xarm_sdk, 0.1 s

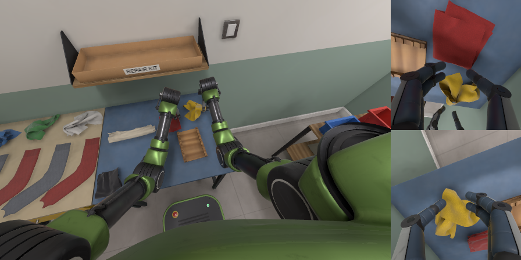R 687 -223 852, 0 0 -100, -97 25 0, 36, tips 0 -27 146, 12 26 146, -12 26 147. L 649 -20 878, 7 -9 -99, 97 23 5, 38, tips 0 28 146, 12 -27 147, -12 -27 147. Base. Camera 102 -17 1550, 51 -12 -85, -23 -97 0
right.set_servo_cartesian([687.1, -223.0, 852.0, -179.9, -0.2, -104.4])
right.set_gripper_position(244)
right.move_thumb(0.0, -27.1, 145.6)
right.move_index(11.5, 26.1, 146.2)
right.move_middle(-11.5, 26.1, 146.6)
left.set_servo_cartesian([648.7, -19.6, 877.7, 177.2, 5.9, 102.9])
left.set_gripper_position(256)
left.move_thumb(0.0, 28.2, 145.8)
left.move_index(11.5, -26.9, 146.8)
left.move_middle(-11.5, -26.9, 146.8)
base.move(0.0, 0.0, 0.0)

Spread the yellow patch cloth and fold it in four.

right.set_servo_cartesian([696.0, -225.7, 838.1, -181.8, -0.7, -107.4])
right.set_gripper_position(243)
right.move_thumb(0.0, -27.0, 145.6)
right.move_index(11.5, 25.9, 146.2)
right.move_middle(-11.5, 26.3, 146.6)
left.set_servo_cartesian([648.9, -19.6, 877.6, 177.1, 5.9, 102.9])
left.set_gripper_position(257)
left.move_thumb(0.0, 28.4, 145.9)
left.move_index(11.5, -27.2, 146.9)
left.move_middle(-11.5, -27.5, 146.7)
base.move(0.2, -0.1, 0.0)
